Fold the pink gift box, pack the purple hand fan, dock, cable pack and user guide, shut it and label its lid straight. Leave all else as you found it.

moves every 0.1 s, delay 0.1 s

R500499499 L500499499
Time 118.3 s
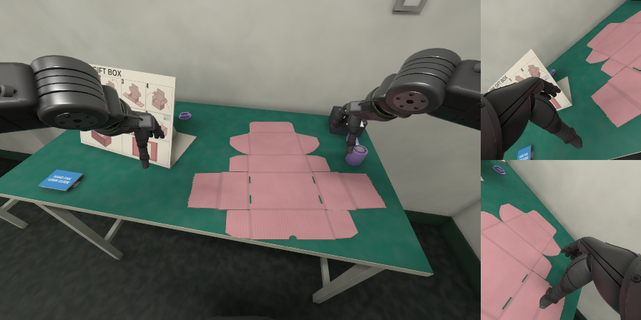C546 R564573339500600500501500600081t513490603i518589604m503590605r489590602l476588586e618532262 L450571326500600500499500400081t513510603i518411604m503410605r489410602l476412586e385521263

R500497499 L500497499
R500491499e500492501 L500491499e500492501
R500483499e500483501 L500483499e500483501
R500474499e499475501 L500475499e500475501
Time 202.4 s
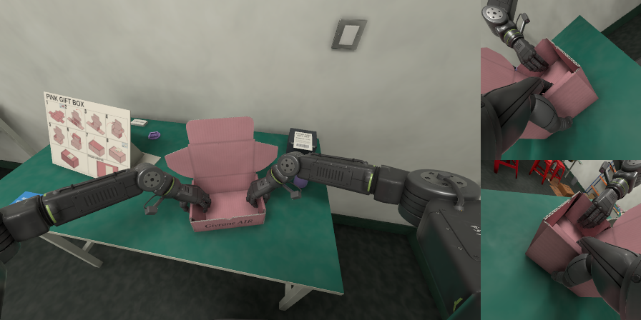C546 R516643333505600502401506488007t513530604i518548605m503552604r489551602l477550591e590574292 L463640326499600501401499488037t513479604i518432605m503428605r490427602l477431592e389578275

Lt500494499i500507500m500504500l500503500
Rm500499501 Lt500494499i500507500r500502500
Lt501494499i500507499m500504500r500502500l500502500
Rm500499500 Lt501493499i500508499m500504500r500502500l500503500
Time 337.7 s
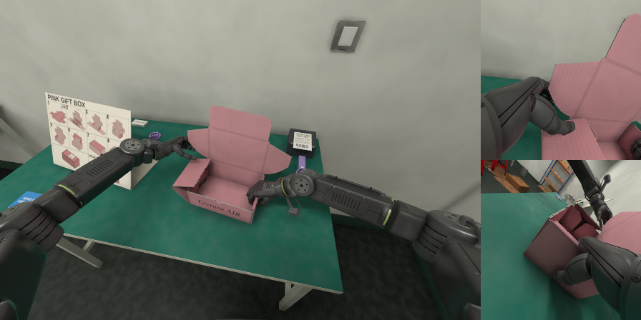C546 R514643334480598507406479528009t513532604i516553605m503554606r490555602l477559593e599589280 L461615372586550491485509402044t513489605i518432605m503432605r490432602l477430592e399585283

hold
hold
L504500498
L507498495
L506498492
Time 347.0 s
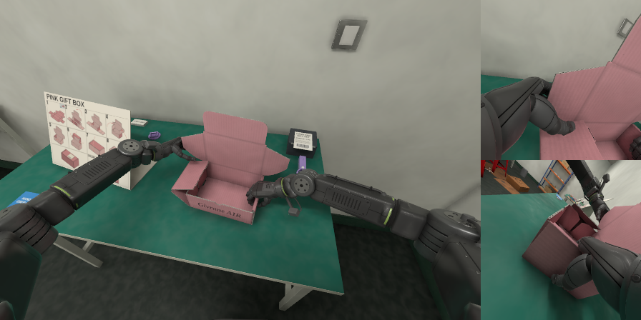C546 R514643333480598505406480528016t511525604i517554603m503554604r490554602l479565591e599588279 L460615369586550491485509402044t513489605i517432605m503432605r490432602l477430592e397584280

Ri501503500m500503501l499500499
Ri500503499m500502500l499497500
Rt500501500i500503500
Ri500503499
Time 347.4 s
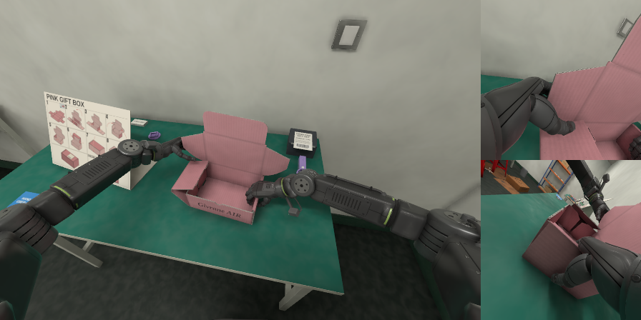C546 R514643333480598505406479528018t511526605i517557603m503558605r490557603l477566590e599588279 L460615369586550491485509402044t513489605i517432605m503432605r490432602l477430592e397584280

Ri500501499
hold
R501502499499500499500t502505500i500502503m501498501r500496499l500498501 L498499500t500503500i500497500m500497500r500498500l500497500
R500502499498500494500t502507499i500501503m501496500r500494499 L484497507t500509500i500492500m500492500r500492500l500492499
R499503499496500487500i500500503 L468495514t500513500i500487500m500487500r500487500l500489498
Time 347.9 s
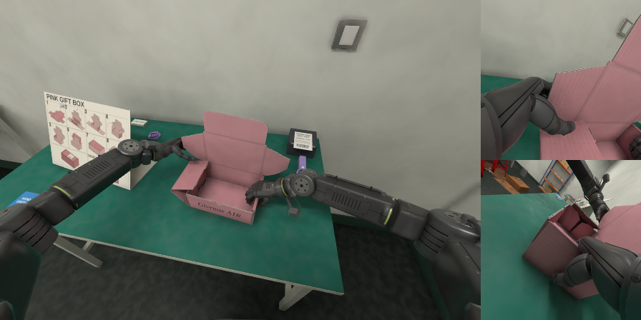C546 R514643333481598505406480528018t511528605i517560604m503557605r490555602l477564591e599587279 L459615370586550491485509402046t513490605i517431605m503431605r490431602l477429592e398584281

R497504500495500483500t501501499i500497501m500495500r500495500 L456493515
R497505500494500482500i500496500m500496500r500496500 L453491509l500495498
R498505499496500487500i500494500m500496501r500496500 L459489491e485490491
R500502499i500494500m500495500r500501500 L468488472502501501500
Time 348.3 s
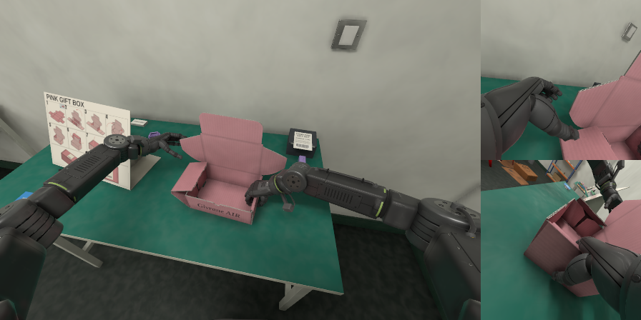C546 R513644333499600499404500529012t512529605i517557605m503552605r489550602l477563592e594584285 L445613374586550491485509402070t513502605i517419605m503419605r490419602l477419589e397582281

R501501498499500497500t500499500i500495500m500495500 L480489460508507503500
Ri500494500m500494500 L491491457516514506500
Ri500494500m500499499 L501496465522520509500
Ri500494500m500500499 L508499474527524510500
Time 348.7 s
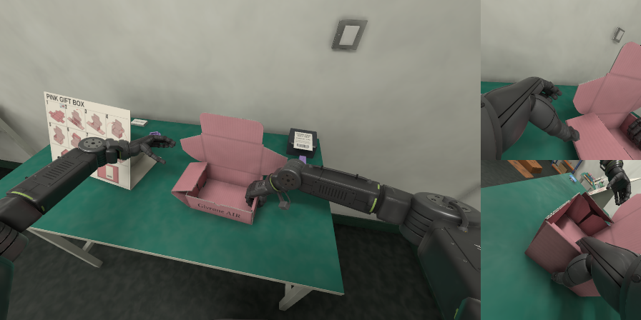C546 R514644333503600498404504529009t512528605i517550606m503548606r490551602l477563592e593584286 L438610362583555489475519405071t513502605i517419605m503419605r490419602l476418589e388581271

Ri500493500 L512502481528526511500
Rt501504499i500497499m500496499 L514502485529526511500
Rt501508498i500495498m500495499r500499500 L515503486529526511500e510502512
Rt501509497i500494496 L514503487529526511500
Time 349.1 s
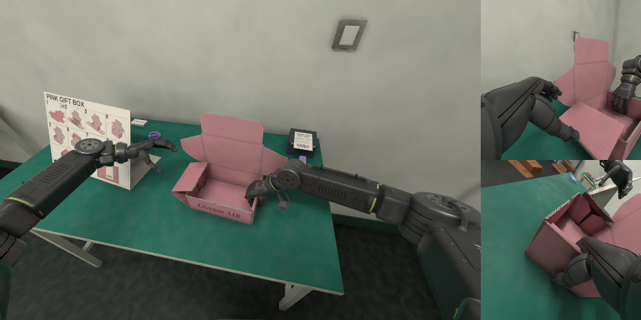C546 R513644333504600498404504529007t512528604i518547607m503548605r489551602l477563592e593584286 L441611355571569487445543429071t513502605i517419605m503419605r490419602l476418589e390583272

Rt501509497i500496497 L515503488529526512500
Rr500499500l500499500 L515503488529526512500
L515503488529526511500
L513503489527524510500
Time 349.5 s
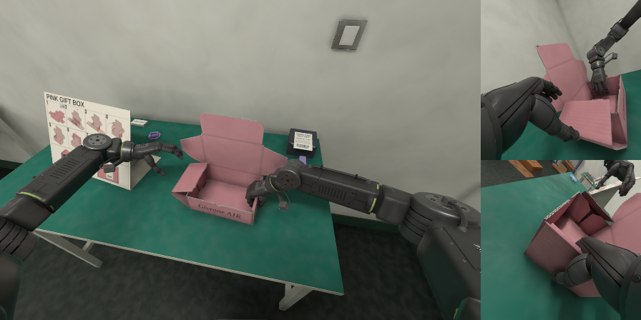C546 R514644333504600498404504529006t513529604i518547605m503547606r490550602l477562592e593584286 L445613351557582495421553468071t513502605i517419605m503419605r490419602l476418589e393583276

L509502492519517507500
hold
hold
hold
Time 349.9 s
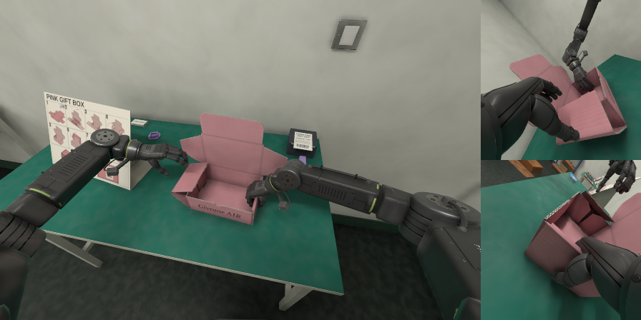C546 R514644333504600498404504529006t513529604i518547605m503547606r490550602l477562592e593584286 L447614349550586503414551495071t513502605i517419605m503419605r490419602l476418589e394584277

hold
Rm501496498r500499500l500499500 L501516498501499493500
L503531497501498486500
L505541495501497483500
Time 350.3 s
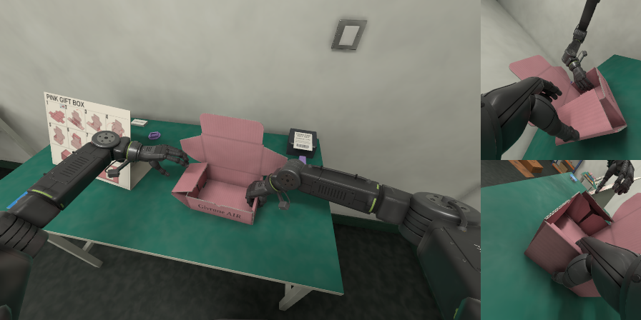C546 R514644333504600498404504529005t513529604i518547605m503547605r490549602l477561592e593584286 L448618349557582504418557495071t513502605i517419605m503419605r490419602l476418589e396587276

L509537494501497486500e516525497
L513525494501498492500e510516497
L516512494e504508498
L518500495500500504500
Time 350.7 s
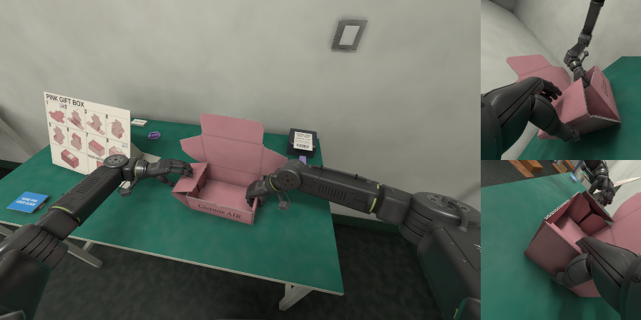C546 R514644333504600498404504529005t513529604i518547605m504547605r490549602l477561592e593584286 L452628347567574506426567493071t513502605i517419605m503419605r490419602l476418589e400594275

L520494495499502510500
L523492496499504515500
L526493497499507518500
Ri499497499m500495498r500499500l500499500 L526496497500509519500
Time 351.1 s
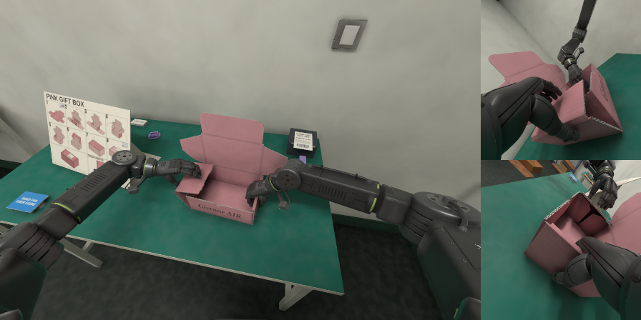C546 R514644333504600498404504529006t513529604i518547605m504547605r490549602l477561592e593584286 L459627346554584502416554496071t513503604i517419605m503419605r490419602l476418589e398591276

L525499498500510519500
L519506499501511517500
L513513500501511514500
L507518501501510512500t500498500
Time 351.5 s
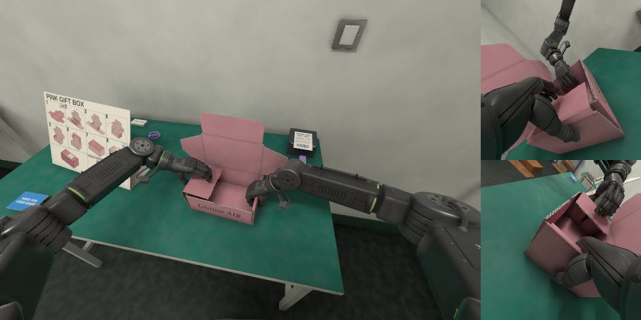C546 R514644333504600498404504529006t513529604i517547605m503547605r490548602l476560592e593584286 L465629346536593497407536508072t513503604i517419605m503419605r490419602l476418589e403587283

L505520501501509511500
L502519501502508510500e515493515
L501517501502507509500t500498500e512491513
L499512501t500499500e507491510
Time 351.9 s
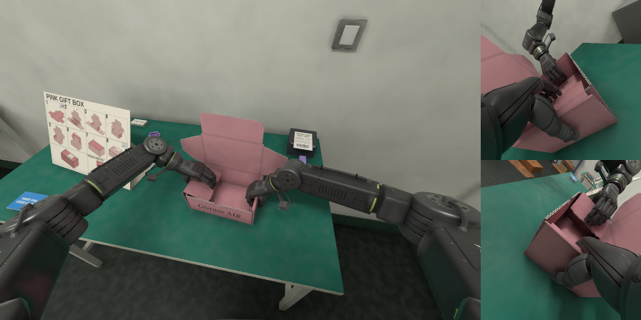C546 R513644333504600498404504529006t513529604i517548605m503547605r490548602l476560592e593584286 L466636346523597496405524518071t513502604i517419605m503418605r490418602l476418589e408586288

Lt500501500m500501500e505497505
L499501499500500502500
L500499499500500501500
Lm500502500
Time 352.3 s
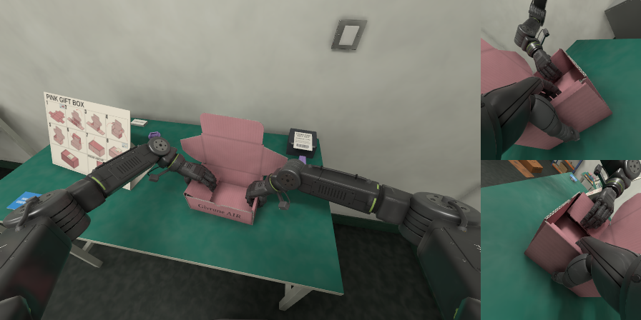C546 R513644333504600498404504529006t513529604i517548605m503547605r490548602l476560592e593584286 L466638347520598496404521520071t513502604i517419605m503418605r490418602l476418589e409585289

hold
Lt500497500i500504500m500501500r500502500l500499500
L501500499501500504500t500494500i500506500r500504500l500501501
L502501498502500507500i500506500
L503501498502500510500t500495500i500500501r500504500l500504502
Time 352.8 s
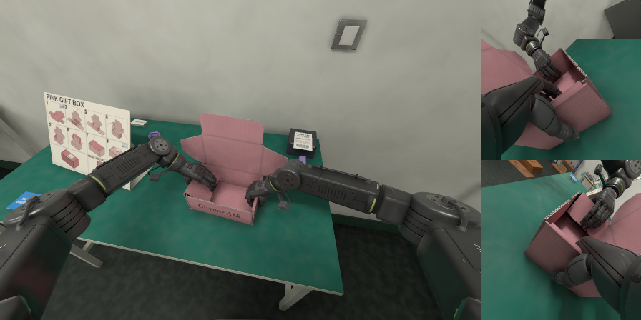C546 R513644333504600498404504529006t513529604i517548605m503547605r490548602l476560592e593584286 L466638347517599497404517520065t513498604i517422605m503419605r490421602l476419589e409584289

L503501498502501511500t500495500r500504500
L502501499502501512500t500493500i500505500m500502500r500505500l500504502
L501502499503501513500t500493500i500508500m500503500l501505502
L499502500503501513500t500494500r500504500
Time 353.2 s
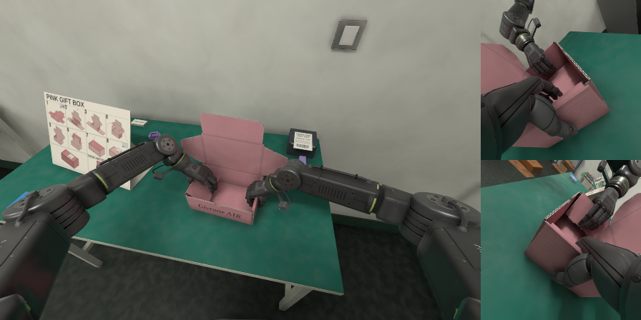C546 R514644333504600498404504529006t513529604i517548605m503547605r490548602l476560592e593584286 L466639346503600499402503521056t513492604i517426605m503421605r490426602l476423591e409582290

L498502500503501511500t500494500i500506500m500504500r500504500l500505501
L498502500502501508500t500494500i500505500m500504500r500504500l500505500
L498502500501501505500i500505500m500504500r500504500l500504500
L498502500t500495499i500505499m500504500r500504500l500503499
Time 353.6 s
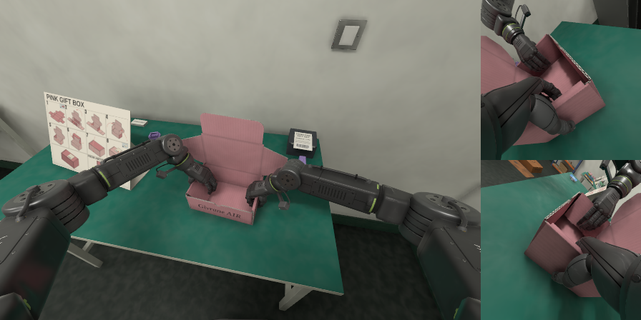C546 R514644333504600498404504529006t513529604i517548605m503547605r490548602l476560592e593584286 L465640347492600502403492523046t513486604i517430606m503425605r490430602l477430592e410580292

L497502500i500506499m500504500r500504500l500503500
L496502500500501499500t499495499m500504500r500504500l500504500
Rt500508497m500494497r500499500 L496501500500501498500i500504500m500503500r500504500
L496501500499501497500t500496500i500504500m500503500r500504500l500503500
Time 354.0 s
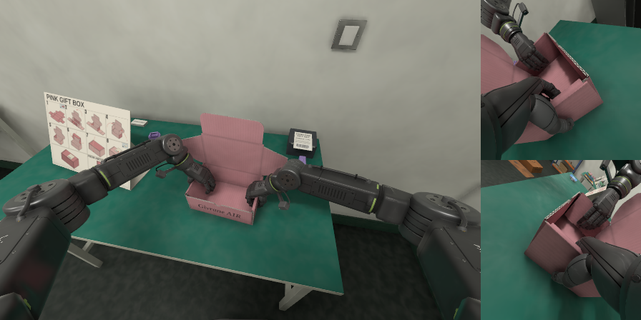C546 R513644333504600498404504529006t513529604i517548605m503547605r490548602l476560592e593584286 L464640347492600502403492524037t513482603i517435605m504429605r490434602l477434592e410580292

L496500500499501496500t500496500i500504500m500503500l500503500
L496500500499501496500i500504500m500503500r500503500
L496499500499501496500t500497500i500504500m500503500r500503500l500503500
L496499500499501496500t500497500i500504500m500503500r500504500l500503500
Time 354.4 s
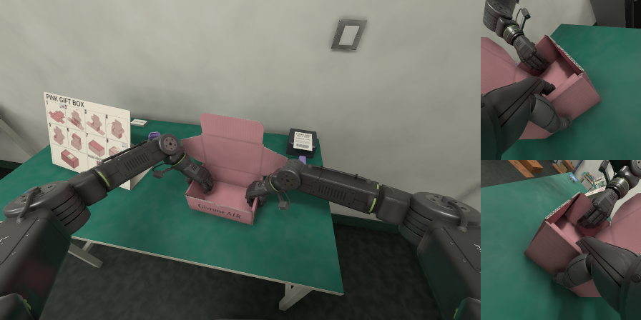C546 R513644333504600498404504529006t512529604i517548605m503547605r490548602l476560592e593584286 L462641348497600501403497525031t513478604i517438605m504433605r490437603l477437592e410581291

L496499500499501496500t500496500i500505500m500503500
Rr500498499 L496499500t500494499i500506499m500503500r500504500l500502500
Lt500493499i500506499m500503500r500503499l500503500
Lt501493498i500507498m500504499l500503500
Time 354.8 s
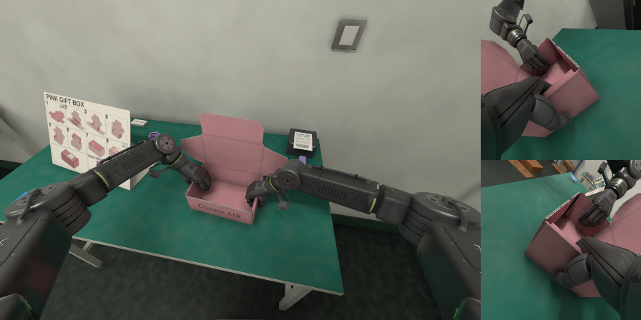C546 R513644333504600498404504529006t512529604i517548605m503547605r489548602l476560592e593584286 L461641348501600500403501526021t513473603i517442605m504436605r490441603l477440592e410582291

Lt501493498i500507499m500504499r500503499l500503500
Lt501493498i500507499m500504499r500501500l500502500
R500499499 Lt500493498m500503500r500501500l500502500
R500498498501500500500 L499499499500500499500t500492498i500506499m500503500r500501500l500502500
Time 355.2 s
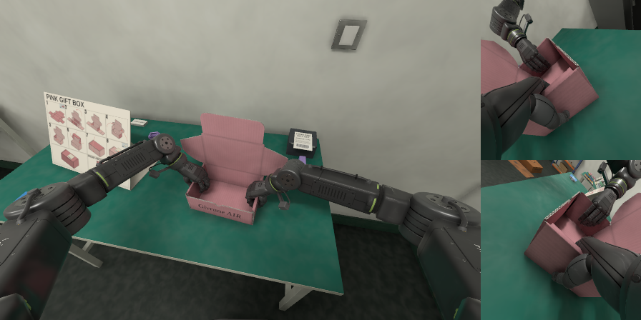C546 R514644333504600498404504529006t512529604i517547605m503547605r489547602l476560592e593584286 L461641348500600500403500526012t514469602i517447604m504441604r490443602l477443592e410582291

R500497497 L498499498500499498500t501490497i500506499m500503500l500503500
L498499498t501489496i500507498m500504499r500502500
Lt501489496i500508497m500504499l500503500
R500498499 Lt501489496i499510497r500502500
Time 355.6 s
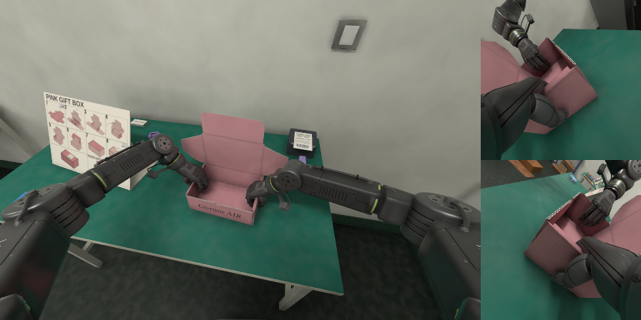C546 R514644332504600499404504529006t512528604i517547605m503547605r489547602l476560592e594584285 L460641348502600500403502525006t513465602i518448605m504445603r490445602l477445592e409582290

Lt501488495i499511497m500503500r500502500
Lt502486494i499512496m500503500l501502499
Lt502485493i500513495m500504499r500502499
Lt502483492i500514495r500503499
Lt502482492m500504499l500501500
Lt502481491i499515494r500502500
Lt503480490i498516494m500505499
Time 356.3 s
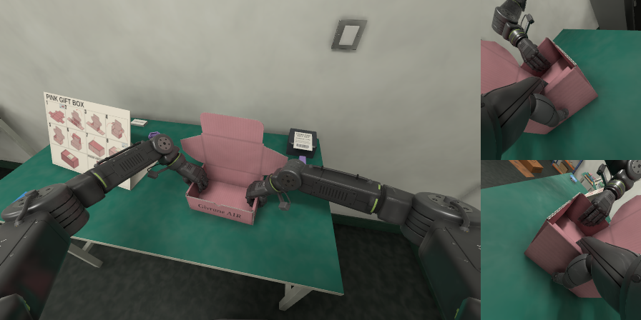C546 R513644332504600499404504528006t512529604i517547605m503547605r489547602l476560592e594584285 L460641348502600500403502525004t513465602i518449605m504447604r490447602l477446592e409582290

Lt503478489i498517493
Lt503477488i499518493m500506498r500503499l500502500e501496502
L500499498
Lt504475486i501519492m500507497r500504499
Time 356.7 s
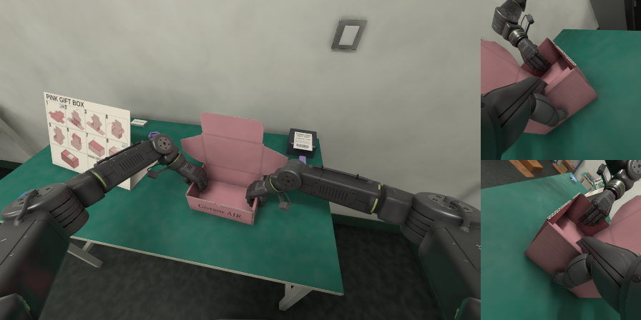C546 R514644332504600499404504528006t512529604i517547605m503547605r489547602l476560592e594584285 L460641348502600500403502525004t513465602i517449605m503448604r490447602l476447592e408581290

Lt504474485i499520491l501503500
hold
Lt503472483i495521490m501507497
Ll500503499
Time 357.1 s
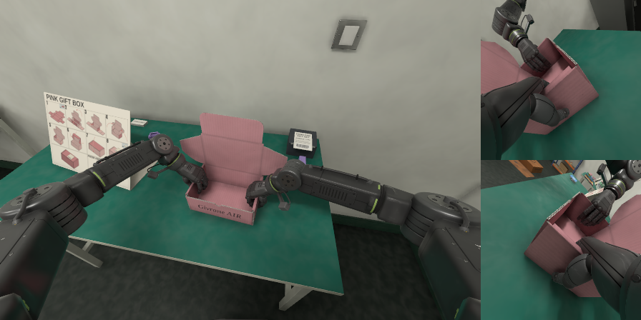C546 R513644332504600499404504528006t512529604i517547605m503547605r489547602l476560592e594584285 L460641347502600500403502525003t514465602i521450605m503448604r489448602l477448592e408581290

L500499499499499498500t501478489i496517493m500505498
L501500499499497496500t501483493i499514495m500504499r501502499l500502499
L501501499498495492500t501487495i500512496m500502499r501502500
L500502499498494489500t501490496i500510496r500501500l501501500
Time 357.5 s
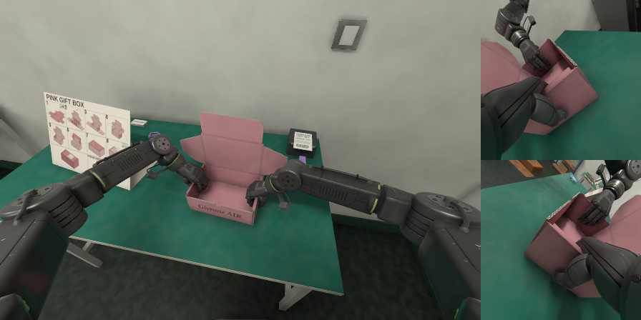C546 R514644332504600499404504528006t512528604i517547605m503547605r489547602l476560592e594584285 L461641347507600498403507523004t513466603i517450605m503448604r490447602l476447592e408582290

L500504499498494490500t501491497i501508498m500501500r500501500
L499507499499495493500t501492497i500506498m500499500l501501500
L499511499t502492498i500504499r500502500
L498514499499498497500i500502499m500499500r500501500
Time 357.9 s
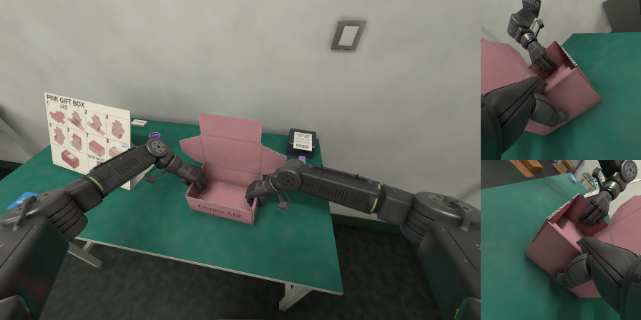C546 R513643333504600499404504528005t512529604i517547605m503547605r489547602l476560592e593584286 L461642348515599498403515518007t512470604i517453605m504448604r490448602l477446592e407584289

L498516499
L498518499498498498500t501490497i500503499r500501500
L498517499t501490497i500502499
L497515499
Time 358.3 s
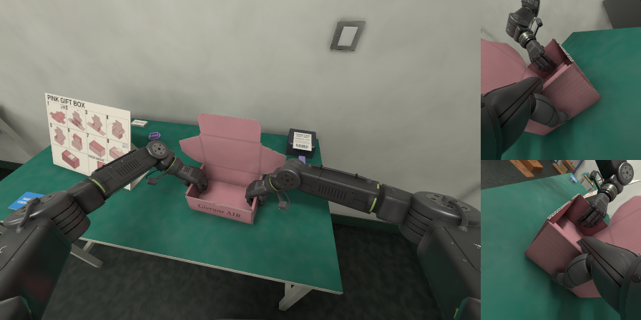C546 R513643333504600499404504528005t512529604i517547605m503547605r489547602l476560592e593584287 L461643349516599500403516519008t512471605i518454604m504448604r490449602l476446592e408586289

Lr500501500
Lt501490497
hold
Lr500501500
hold
Lt501489497
L496510498496499498500t502483494i500505499m500502500r500502499
L497505498496500498500t503477491i499508497m500503499r500503499
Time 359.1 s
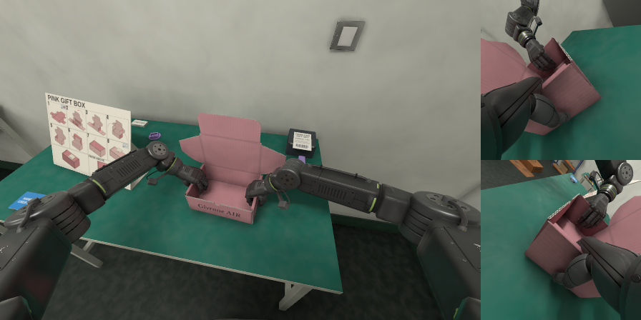C546 R513643334504600499404504528005t512529604i517547605m503547605r489547602l476560592e592584287 L461643349516599501403515519008t512472605i518454604m504448604r490450602l476446592e408586290

L497501498496502498500m500503499
L497497499496504497500e506496506
L497496499496505496500
L498496499496505495500i500509496
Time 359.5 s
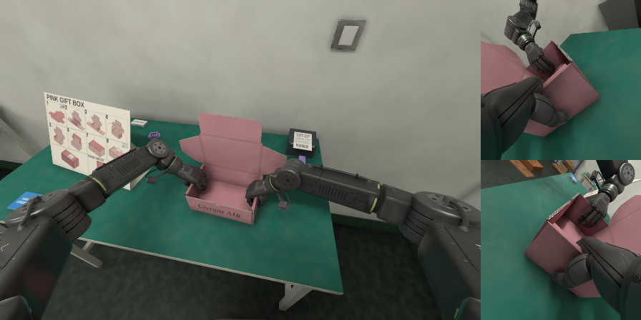C546 R513643333504600499404504528005t512529604i517547605m503547605r489547602l476560592e593584286 L461642348516599498404516524006t512470604i517453604m504451603r489451602l476447592e409584290

Le507497506
L499497498l500502500
L499497498499500498500
Lt502477490
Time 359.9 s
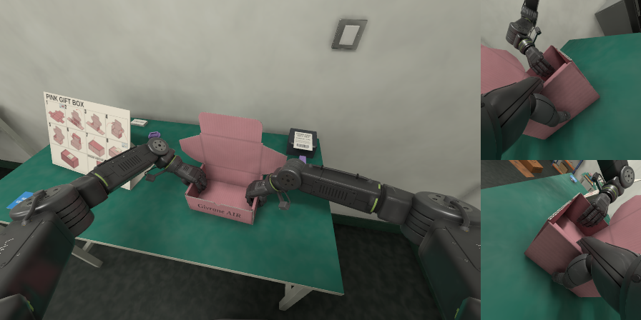C546 R513643332504600499404504528005t512529604i517547605m503547605r489547602l476560592e594584285 L461642347518598495405519527006t513471605i517454604m504451603r489452602l476447592e410583291

hold
Ll500502500
Lt502478490
hold
L500501499
L499504499l501502499
L499507500e507502503
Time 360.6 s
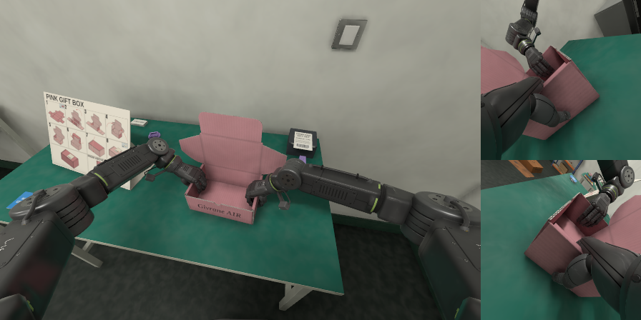C546 R513643332504600499404504528005t512529604i517547605m503547605r489548602l476560592e594584286 L461642347518598495406519527006t513470604i517453604m504451603r489452602l476449592e411583291

L499509500t501478491e507500504
L500512500l500499500e508501504
L500515500
Lt502478490i500509496r500502499l501500500
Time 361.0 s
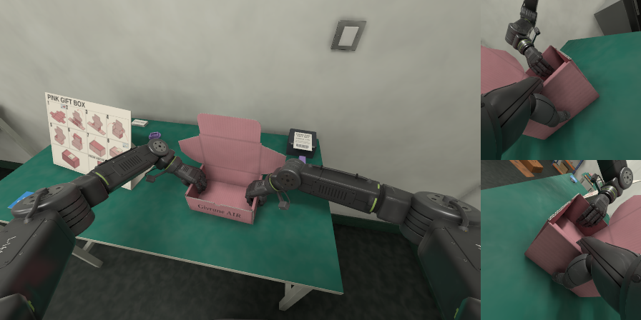C546 R513643333504600499404504528006t511529604i517547605m503547605r489548602l476560592e593584287 L461643348519598496406520528006t513470604i517453604m504451603r489452602l476449591e411582293

L499515500t502478491
hold
hold
L500515499
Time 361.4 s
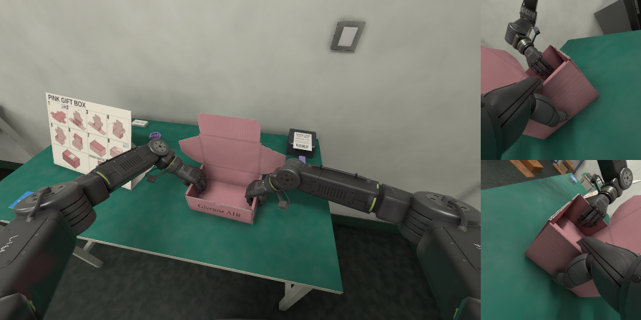C546 R513643334504600499404504528006t511529604i517548605m503547605r489548602l476560592e593584288 L461643349519598497406519528005t513470604i518453604m504451603r489452602l477449591e412582294

L500516499498499501500t503470484i498514494m500503499r501503499
L500516499498499502500t504468482i498515493m500504498
L500516499498499503500
L501516499498499503500
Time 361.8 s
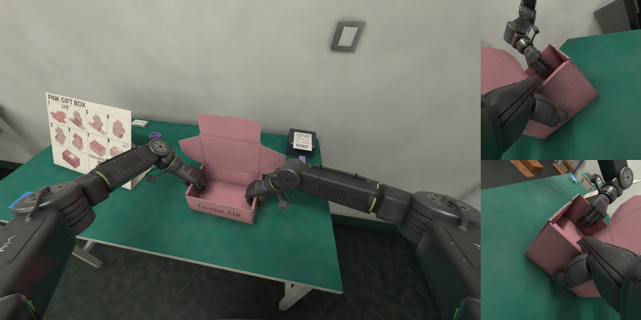C546 R513643334504600499404504528006t511529604i517548605m503547605r489548602l476560592e593584288 L461643349517598497405517527004t513469604i514453604m503451603r490452602l477449591e411582294

L501517500499499503500
L501517500499499503500
Rt502508498l501499500 Lt504469483
hold
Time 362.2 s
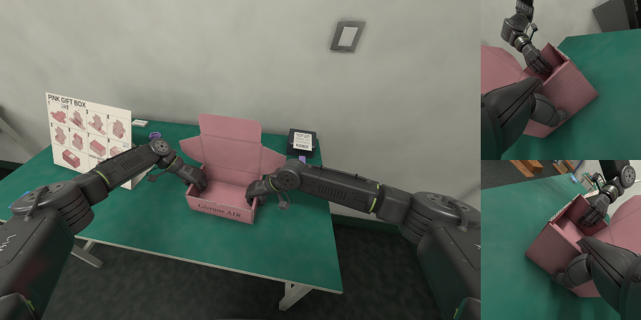C546 R513643334504600499404504528006t511529604i517548605m503547605r489548602l476560592e593584288 L461643349514599498405514527004t513468604i514453604m503451603r490451602l477449591e411582294

R501501501
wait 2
Rt501504499i500498500m501497499r500499499 L501511499t502483493i502509497m500502499r500502499
Rt499500500i500500501m500499500r500499500 L501505499t500499500i500501500m500501500r500501500
R502499501500500501500t500499500i500501500m500501500r500501500l500501500 L501500500499499503500t500501500i500499500m500499500r500499500l500499500
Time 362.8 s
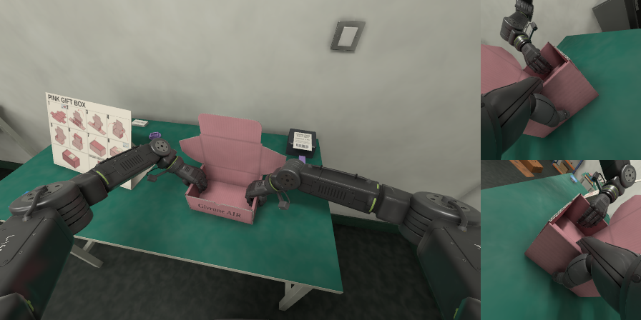C546 R513643333504600499404504528007t512529604i517548606m503548606r489548602l477559592e593584287 L461643348514599498405514527005t513469604i515452605m503451603r490451602l477449591e410581293

R502496500500500502500t500498500i500502500m500502500r500502500l500502500 L501496499500498506500t500501500i499498500m500498500r500498500l500498500
R502493499501500503500t500498500i500502499m500502499r500503500l500503500 L501493499501496509500t500501500m500497500r500497500l500497500
R501491498501500503500t500497500i500503499m500503499r500503500l500504500 L501491498502495510500t500502500i499498500m500497500r500497500l500496500
R501492497t500491500i500510499m500510499r500510500l501507500 Lt500510500i500491500m500491501r500491500l500491500
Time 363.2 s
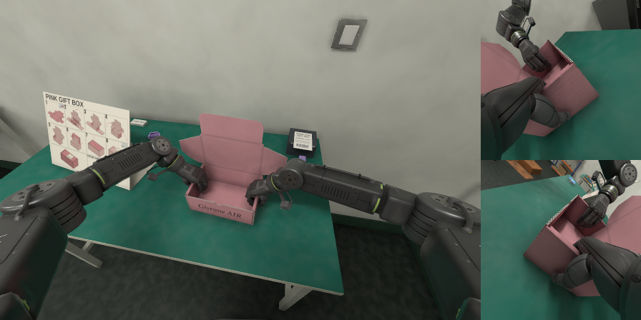C546 R514642332501600500404501528012t511526604i517550605m503551605r489551602l477562592e595583284 L461641347505600499403505523010t513471604i514449605m503448603r490448602l477446591e408578291

Rt501491500i500511500m500511500l500508500 Lt500511500i501488500m500490502r500491500l500491500
Rt501493500m500508500r500509500l500505500 Li502491500m500492502
Ri500504500r500504500l500501500 Li503496500m500497501
Rl500497500
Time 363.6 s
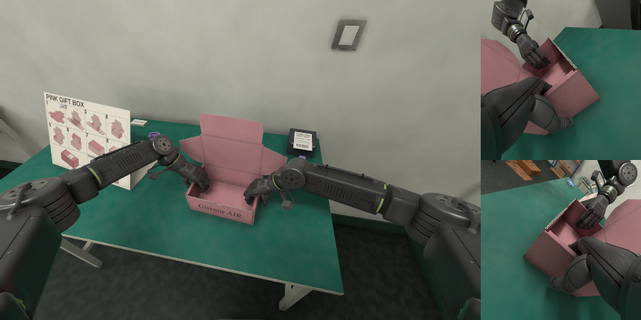C546 R514640332500600500404500528030t512518604i517561605m503561605r489561602l477569592e595583284 L461641347502600500402502522030t513482604i515439605m503439605r490439602l477438591e407578291

Rl500496500 Li502500500r500499500
R500500499m501500500l500495500
R500498499500501500500 L500497499500500501500
R500489499500504500500 L500488499500500502500
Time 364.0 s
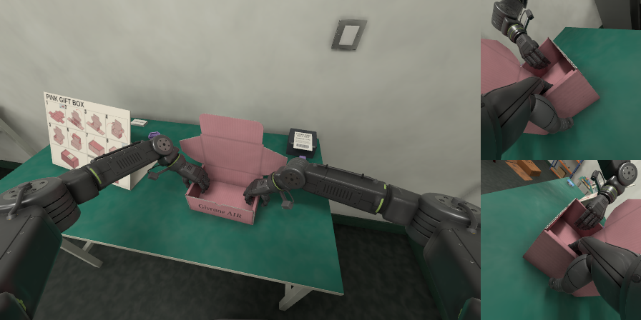C546 R514640332500600500404500528031t512518604i517561605m503561605r489561602l477564592e595583284 L461640347502600500402502522031t513482604i517439605m503439605r490438602l477437591e407577291

R500477499500507500500 L501477499
R500467499500508501500 L501467499500498502500e493483501
R500462498500508500500 L501461499500496501500e491481500
R501460499500508500500 L500459499500494500500e489480498
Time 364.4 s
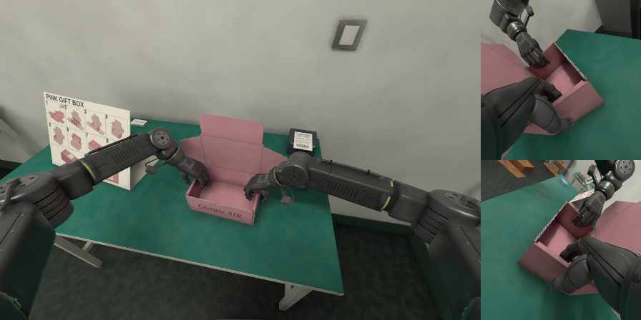C546 R514631332500600500407500537031t512518604i517561605m504561605r489561602l477563592e598579284 L461631347500600500402500520031t513482604i517439605m503439605r490438602l477437591e404572291

R500461497500508500500 L499460497500492500500e487481496
R501465489500510500500 L492465491500489500500
R502471479500513500500 L485471484500487500500
R503474471500515500500 L479474480500485499500
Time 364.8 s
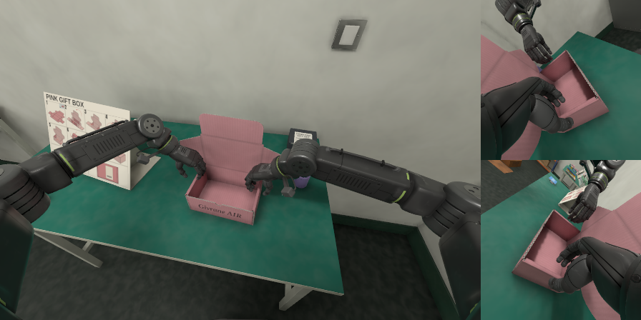C546 R514618329500600500412500548031t512518604i517561605m504561605r489561602l477563592e601574284 L458618345499600500400499507031t513482604i517439605m503439605r490438602l477437591e397566287

R503477470500514500500 L479477479500486499500
R502484479500510500500 L485484485500490499500
hold
R501498498 L499498498499499500500
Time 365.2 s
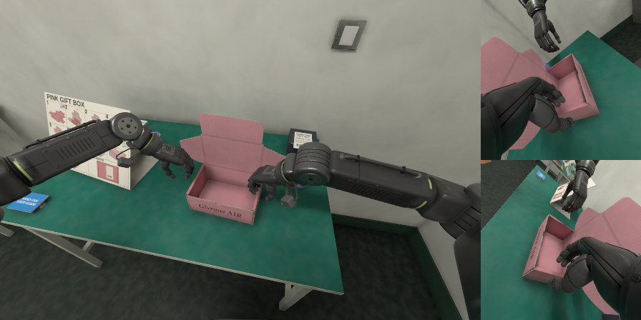C546 R515612322500600501420500560031t512518604i517561605m504561605r489561602l477563592e604573282 L453612340500600501400500494031t513482604i517439605m503439605r490438602l477437591e389563280

hold
hold
hold
hold
